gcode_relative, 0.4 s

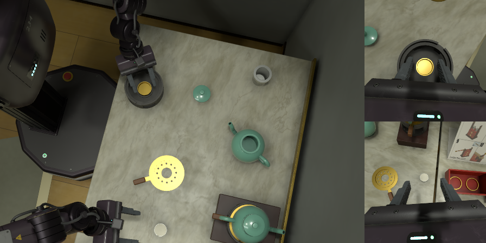R 449 -353 191, 62 1 -78, 18 -98 12, 64. L 363 69 66, 32 -50 -81, -84 -54 0, 52. Base. Camera 559 -279 1393, -4 19 -98, 97 22 1

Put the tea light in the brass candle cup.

T1 G91 G1 X21.0 Y-1.5 Z-86.4 A4.6 B1.7 C-6.3 S63.7
T2 G91 G1 X54.4 Y13.5 Z60.5 A-0.5 B-0.6 C5.6 S51.5
